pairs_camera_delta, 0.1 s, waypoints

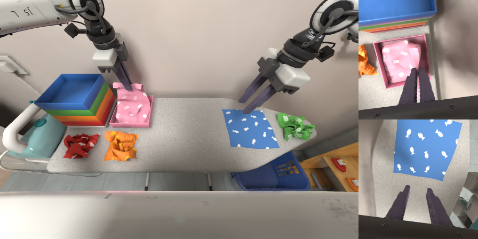R 236 -51 427, -20 56 80, 0 82 -57, 40. L -207 -138 489, 0 47 88, 0 -88 47, 7. Base. Head 0 55. Camera 1344, 0 -57 -82

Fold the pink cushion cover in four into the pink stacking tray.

R: position x=+0 y=+0 z=+0 | L: position x=+0 y=+2 z=+3 rotation rx=-0.3 ry=-0.2 rz=-0.2 grip=-1 | base forward=+0 left=+0 turn_left=+0.0 | head pan=-0.1 tilt=-0.1
